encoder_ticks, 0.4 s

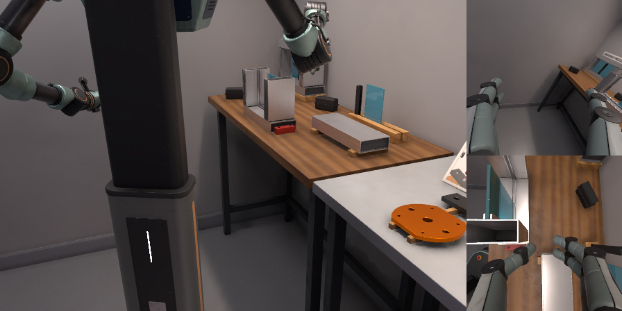R joints 23 28 89 33 -88 60, 605 -387 1115, 40 9 -91, 48 -87 13, 26, tips 0 -22 145, 12 21 146, -12 21 147. L joints -47 25 113 58 17 75, 378 331 1058, 98 0 -20, 7 -94 34, 126, tips 0 75 145, 12 -74 147, -12 -74 147. Torso joints 936. Base. Camera -964 -357 1386, 92 16 -37, 15 -99 -4
2309,2368,3059,2424,1044,2733,26,0,-22,145,12,21,146,-12,21,147,1513,2331,3339,2706,2241,2897,126,0,75,145,12,-74,147,-12,-74,147,936,0,0,2048

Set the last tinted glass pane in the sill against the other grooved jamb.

2293,2418,3016,2475,1074,2702,25,0,-22,145,12,21,146,-12,20,147,1514,2330,3339,2708,2240,2895,126,0,75,145,12,-74,147,-12,-74,147,936,0,0,2048
